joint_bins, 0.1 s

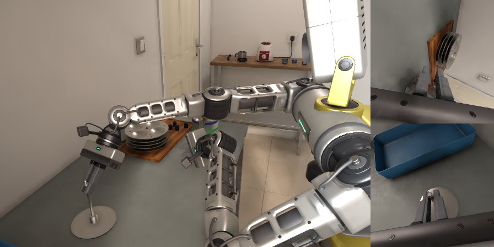R joints 91 -13 -102 15 -46 55 -50, 659 113 118, 28 64 -71, 92 -40 0, 7. L joints 52 12 -69 115 19 -68 -47, 435 -132 104, 61 -62 -50, 35 -35 87, 14. Torso joints 383. Base. Camera 302 654 581, 15 -89 -43, -99 -15 -2

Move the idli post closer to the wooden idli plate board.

132 136 128 142 127 127 132 0 128 128 128 128 128 128 128 32 128 128 128 128
